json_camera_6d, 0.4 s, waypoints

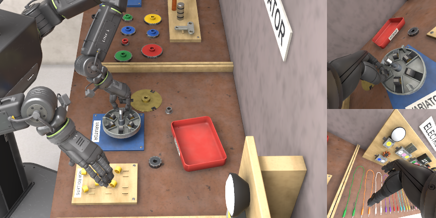R -167 139 1132, -2 71 70, 92 28 -27, 81, tips 13 -10 103, 18 89 104, 3 90 105, -11 90 102, -24 88 86. L -141 0 1651, -1 71 70, -100 1 -3, 3, tips 13 -27 104, 13 -50 105, 5 -37 58, -8 -34 52, -17 -33 47. Base. Camera 1235, 1 -71 -70
{"right": {"position": [-0.167, 0.139, 1.132], "rotation": [0.386, -0.641, 0.663, 0.922, 0.281, -0.266], "gripper": 0.081, "thumb": [0.013, -0.010, 0.103], "index": [0.018, 0.089, 0.104], "middle": [0.003, 0.090, 0.105], "ring": [-0.011, 0.090, 0.102], "little": [-0.024, 0.088, 0.086]}, "left": {"position": [-0.141, 0.000, 1.651], "rotation": [0.026, 0.700, -0.714, -1.000, 0.007, -0.029], "gripper": 0.003, "thumb": [0.013, -0.027, 0.104], "index": [0.013, -0.050, 0.105], "middle": [0.005, -0.037, 0.058], "ring": [-0.008, -0.034, 0.052], "little": [-0.017, -0.033, 0.047]}, "base": [0.000, 0.000, 0.000]}

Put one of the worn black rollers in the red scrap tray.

{"right": {"position": [-0.168, 0.139, 1.132], "rotation": [0.386, -0.641, 0.663, 0.922, 0.280, -0.266], "gripper": 0.081, "thumb": [0.013, -0.010, 0.103], "index": [0.018, 0.089, 0.104], "middle": [0.003, 0.090, 0.105], "ring": [-0.011, 0.090, 0.102], "little": [-0.024, 0.088, 0.086]}, "left": {"position": [-0.096, -0.021, 1.597], "rotation": [0.025, 0.700, -0.714, -1.000, 0.007, -0.029], "gripper": 0.000, "thumb": [0.014, -0.039, 0.100], "index": [0.015, -0.038, 0.101], "middle": [0.005, -0.037, 0.055], "ring": [-0.008, -0.034, 0.049], "little": [-0.017, -0.033, 0.044]}, "base": [0.000, 0.000, 0.000]}
